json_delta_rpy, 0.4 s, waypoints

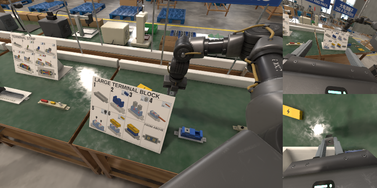R 502 -440 968, 12 -8 -99, -61 -79 -1, 25. L 408 408 1172, 43 -90 -10, -90 -43 4, 110. Head -29 46. Camera 121 -39 1507, 61 -33 -72, -48 -88 0

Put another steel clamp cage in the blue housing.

{"right": {"position": {"x": -107.8, "y": -18.5, "z": 5.5}, "rotation": {"roll": 0.1, "pitch": 0.4, "yaw": 43.7}, "grip": 0.12}, "left": {"position": {"x": -0.2, "y": 0.3, "z": -0.1}, "rotation": {"roll": 0.0, "pitch": 0.0, "yaw": 0.1}}, "head": {"pan": 0.1, "tilt": -0.1}}
